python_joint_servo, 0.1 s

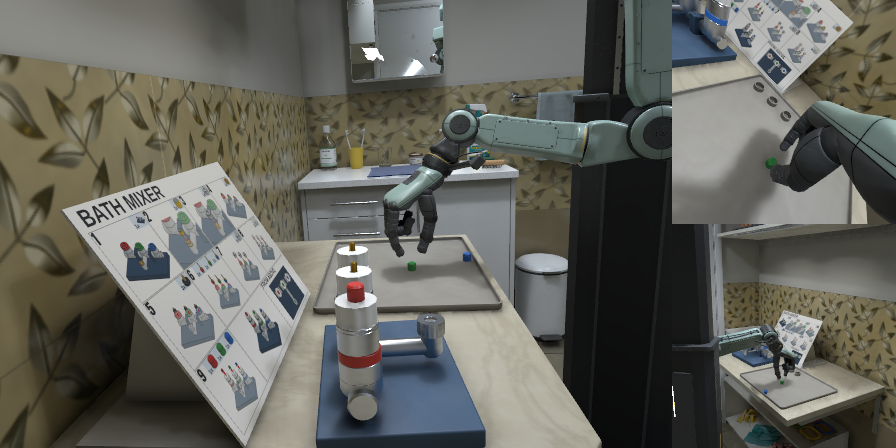R joints 70 -11 112 18 -68 -31, 287 -345 55, 0 1 -100, 76 -65 -1, 15, tips 20 33 148, 21 80 150, 8 52 90, -13 48 80. Torso joints 753. Base. Camera 1104 140 337, -75 -62 -23, -63 78 -7
arm.servo_j([1.223, -0.198, 1.948, 0.322, -1.194, -0.545])
arm.gripper.move(0.015)
arm.move_thumb(0.020, 0.033, 0.148)
arm.move_index(0.021, 0.080, 0.150)
arm.move_middle(0.008, 0.052, 0.090)
arm.move_ring(-0.013, 0.048, 0.080)
torso.move(0.753)
base.move(0.000, 0.000, 0.000)

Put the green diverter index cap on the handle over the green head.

arm.servo_j([1.223, -0.201, 1.900, 0.329, -1.143, -0.563])
arm.move_thumb(0.019, 0.032, 0.149)
arm.move_index(0.020, 0.081, 0.151)
arm.move_middle(0.008, 0.053, 0.090)
arm.move_ring(-0.013, 0.048, 0.079)
